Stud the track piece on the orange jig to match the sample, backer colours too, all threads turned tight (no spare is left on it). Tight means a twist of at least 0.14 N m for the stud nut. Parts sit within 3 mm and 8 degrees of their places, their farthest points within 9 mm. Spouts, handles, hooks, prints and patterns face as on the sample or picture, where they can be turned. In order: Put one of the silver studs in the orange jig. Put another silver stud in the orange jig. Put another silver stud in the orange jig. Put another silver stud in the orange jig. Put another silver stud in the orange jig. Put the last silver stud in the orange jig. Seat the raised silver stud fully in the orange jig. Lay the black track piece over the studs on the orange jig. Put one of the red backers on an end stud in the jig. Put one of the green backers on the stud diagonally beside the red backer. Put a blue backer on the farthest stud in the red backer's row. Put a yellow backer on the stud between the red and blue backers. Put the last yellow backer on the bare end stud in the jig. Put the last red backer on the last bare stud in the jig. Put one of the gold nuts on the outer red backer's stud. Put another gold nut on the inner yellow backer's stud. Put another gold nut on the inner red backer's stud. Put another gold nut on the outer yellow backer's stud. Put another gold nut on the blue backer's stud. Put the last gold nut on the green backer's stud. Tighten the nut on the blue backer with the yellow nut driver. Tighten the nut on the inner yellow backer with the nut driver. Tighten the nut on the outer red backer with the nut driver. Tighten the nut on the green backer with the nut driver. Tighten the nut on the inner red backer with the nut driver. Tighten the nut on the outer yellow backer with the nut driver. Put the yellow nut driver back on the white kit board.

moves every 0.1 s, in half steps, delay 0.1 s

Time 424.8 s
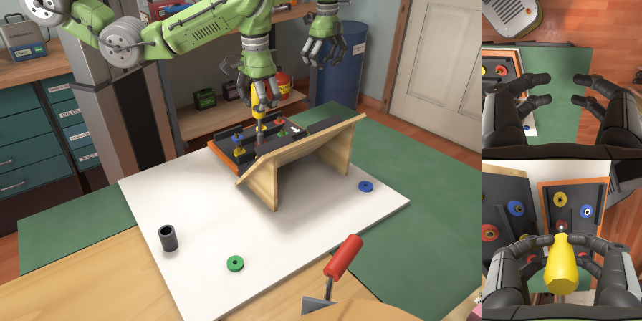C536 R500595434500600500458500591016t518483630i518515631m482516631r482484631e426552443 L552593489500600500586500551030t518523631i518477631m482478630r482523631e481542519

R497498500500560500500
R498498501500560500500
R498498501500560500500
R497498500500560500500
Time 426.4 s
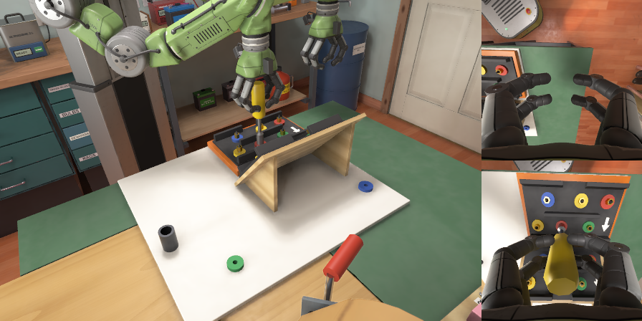C536 R500595434500600500584500554016t518483630i518515631m482516631r482484631e428557443 L552593489500600500586500551030t518523631i518477631m482478630r482523631e481541519

R498498501502522499500
R498498501502522499500
R497498500500494500500
Rt501513493i500478484
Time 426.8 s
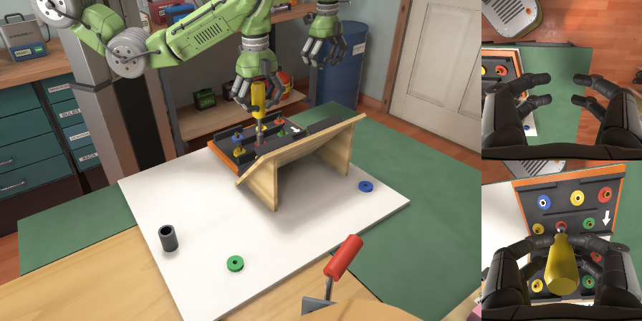C536 R500595434500600500591500541016t518483630i518515631m482516631r482484630e428558443 L552593489500600500586500551030t518523631i518477631m482478630r482523631e481541519

hold
hold
hold
R498498501500494500500t499510494i500479485m500480486r500521486
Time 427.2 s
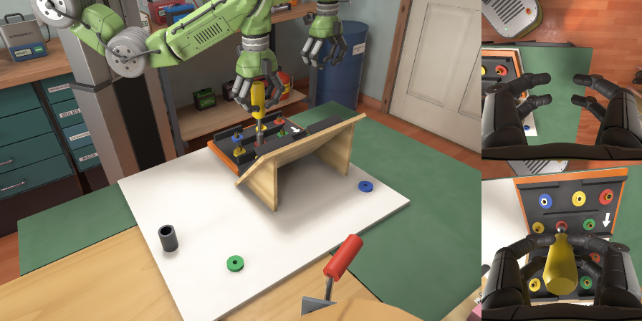C536 R500595434500600500588500547014t519485630i518515631m482515631r482484630e428557443 L552593489500600500586500551030t518523631i518477631m482478630r482523631e481541519

R498496501500488500500t499508495i500481487m500482488r500519488
R497492500500490500500t499507496i500483489m500484490r500517490
R497486500t499506496i500484489m500485490r500516490
R498480501i500485490m500486491r500515491
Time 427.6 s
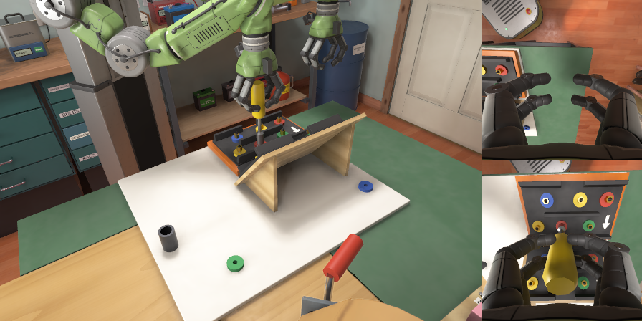C536 R500595434500600500585500552014t519485630i518515631m482515631r482484631e428557443 L552593489500600500586500551030t518523631i518477631m482478630r482523631e481541519

R498476501500498500500t500506496i500486491m500486492
R498474501500492500500m500487492r500514491
R497474500500484500500t500505497i500487492r500514492
R494480499500464500500m500488493
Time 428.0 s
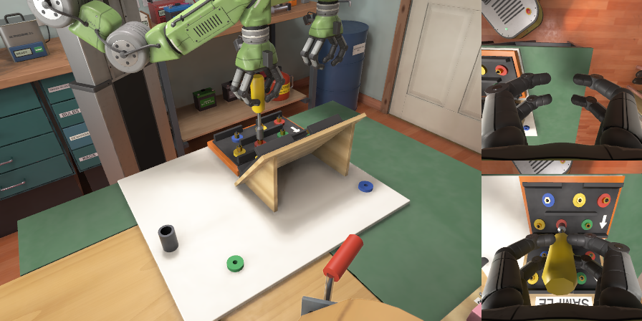C536 R500590434500600500584500554014t519485630i518515630m482515631r482484631e428554443 L552593489500600500586500551030t518523631i518477631m482478630r482523631e481541519

R492488499499440498500
R489494499499414498500r500514492
R483496498499396498500i500488493
R479496497497388497500
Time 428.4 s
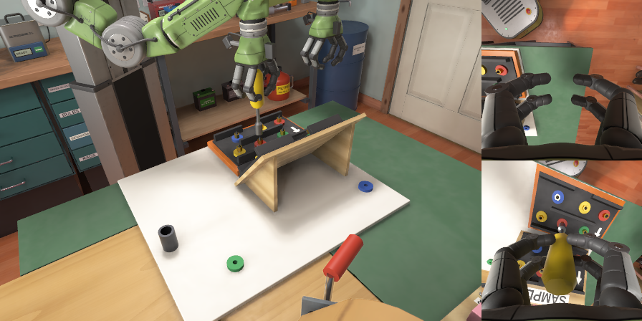C536 R499588434500600499556500583014t519485630i518515630m482514631r482484631e427551443 L552593489500600500586500551030t518523631i518477631m482478630r482523631e481541519

R475496495496386495500
R472498495495386497500
R469498494492386496500
R469498494492386496500
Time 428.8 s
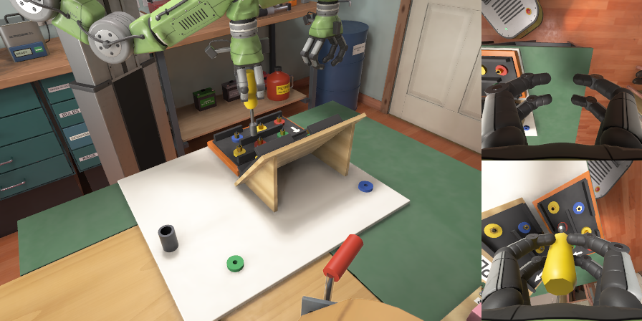C536 R495587433504600498477502597014t519485630i518515630m482514631r482484631e420548443 L552593489500600500586500551030t518523631i518477631m482478630r482523631e481541519

R466498494492386496500
R466500494490384498500
R468500493487384497500
R468500493486386499500
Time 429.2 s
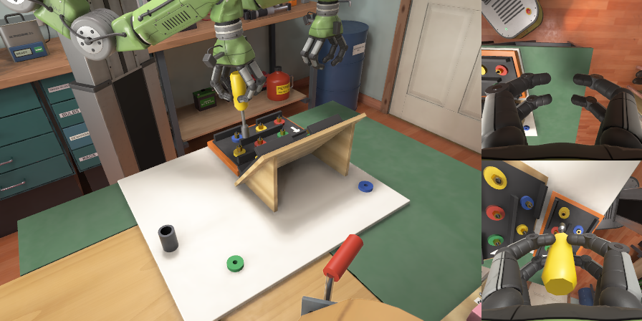C536 R489587432508600497413509548014t519485630i518515630m482514631r482484631e410546444 L552593489500600500586500551030t518523631i518477631m482478630r482523631e481541519

R468500493486388499500
R471500493483386498500e460496508
R472500495483386498500e467510507 Le502500499
R475500495483386501500
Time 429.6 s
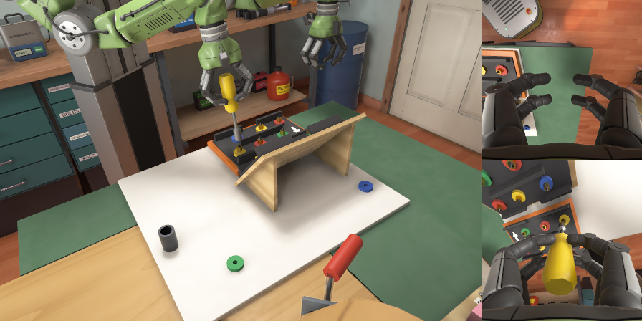C536 R483588430513599495406511467014t519485630i518515630m482514631r482484631e401544446 L552593489500600500586500551030t518523631i518477631m482478630r482523631e481542519

R478500495481388503500
R483500496481396503500
R485502497484406503500
R490502498488428502500
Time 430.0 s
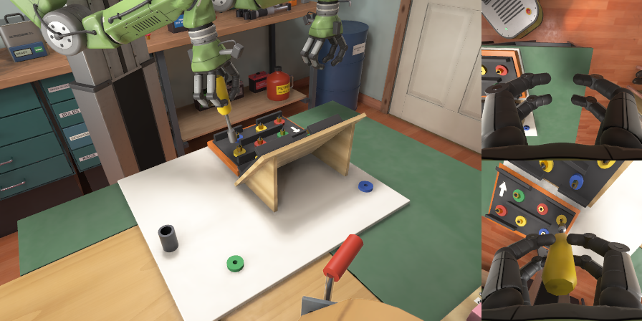C536 R479588429516598494459501409014t519485630i518515630m482514631r482484631e394543447 L552593489500600500586500551030t518523631i518477631m482478630r482523631e481541519

R494502499491452502500
R497500500496474501500
hold
hold
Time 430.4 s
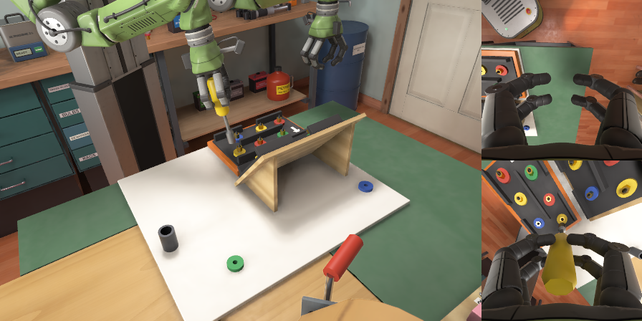C536 R478589428517598494497495400014t519485630i518515630m482514631r482484631e393542448 L552593489500600500586500551030t518523631i518477631m482478630r482523631e481541519

R497498503500500500500i501488493m501489493r501514491
hold
hold
R506504498501494502500
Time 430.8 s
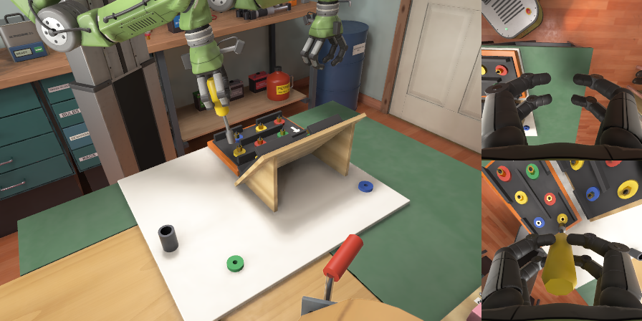C536 R477589429517598494498495400014t519485630i518515630m482514631r482484631e392542448 L552593489500600500586500551030t518523631i518477631m482478630r482523631e481541519

R513508494504490502500
R515508493503492500500i501488493m501489493r501514491e523516496 Le500498500
R513508497i501488493m501489493r501514491e516520497 Le500496500
R507506499i501488493m501489493r501514491
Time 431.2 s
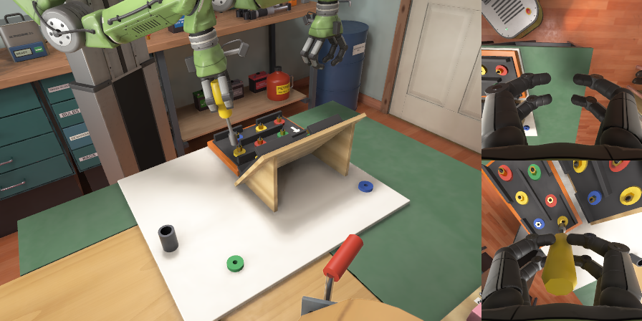C536 R480590428516599497503496400014t519485630i518515630m482514631r482484631e396543447 L552593489500600500586500551030t518523631i518477631m482478630r482523631e481541519

R503504500i501488493m501489493r501514491
R498504501i501488493m501489493r501514491
R498502501i501488493m501489494r501514492
R503500500i501488493m501489494r501514492
